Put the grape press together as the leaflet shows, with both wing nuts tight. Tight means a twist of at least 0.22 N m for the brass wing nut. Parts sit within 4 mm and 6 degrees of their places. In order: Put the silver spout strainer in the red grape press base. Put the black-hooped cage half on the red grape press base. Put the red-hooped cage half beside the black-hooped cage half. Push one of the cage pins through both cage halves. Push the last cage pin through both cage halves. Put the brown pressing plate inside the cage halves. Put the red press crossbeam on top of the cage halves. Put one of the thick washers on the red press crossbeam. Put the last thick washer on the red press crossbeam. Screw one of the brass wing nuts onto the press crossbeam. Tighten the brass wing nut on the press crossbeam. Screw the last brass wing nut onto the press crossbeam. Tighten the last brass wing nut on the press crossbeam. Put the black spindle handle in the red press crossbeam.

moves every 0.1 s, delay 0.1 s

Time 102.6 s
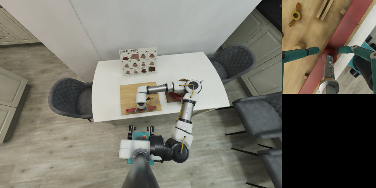C567 R498739310500600501509501400050t500469699i527516699m473516699e582640316

Rt500502500i498499500m502499500
Rt500508500i493496500m507496500
Rt500511500i490494500m510494500
Rt500502499i497498499m503498499
Rt500512497i484491495m516490495
Rt500524491i471483487m529483487
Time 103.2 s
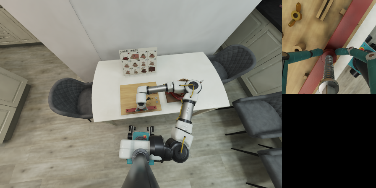C567 R498739310500600501509501400032t500477699i519511699m481511699e582640316

Rt500532488i461477481m539477481
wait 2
R499496499t500529489m538478481
R499492499
R499485499
R498479499
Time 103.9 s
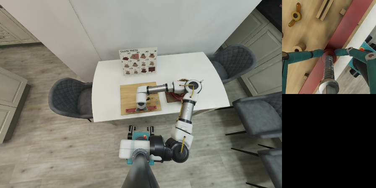C567 R498739310500600500509500400027t500480698i517510698m483510698e582640316

R498476499
R498479499
R499481499
R499486499
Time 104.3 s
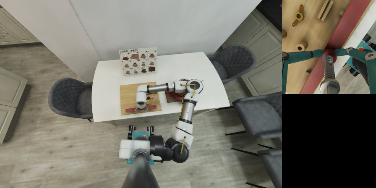C567 R498734309500600501509501400027t500480698i517510698m483510698e583638315

hold
Ri462479481
hold
hold
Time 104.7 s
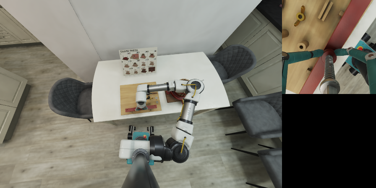C567 R498732309500600500509500400027t500480698i517510698m483510698e583637315

R500490499
R500484499
R502473500
R505462501e513479490
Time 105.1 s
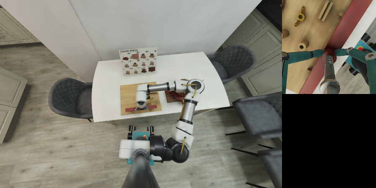C567 R498731309500600500509500400027t500481697i517510698m483510698e584636314

R512450505
R520442509
R530438514m539478480
R539440517
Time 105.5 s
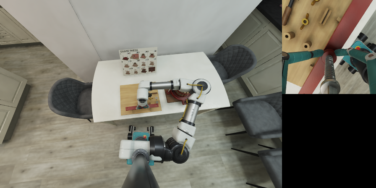C567 R502718310500600501509501400027t500481697i517510698m482510698e589629310

R546444520499500500500
R552450523e547492463
R555455525e544496463
R558460526i461479480m539478480e541499463
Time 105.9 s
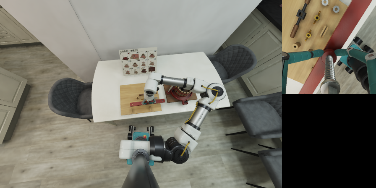C567 R515701317500600500509500400027t500481697i517510698m483510698e602624300

R560464527e539504464
R561467528e535504465
R562471528500501499500e532506467
R563473529e527506470
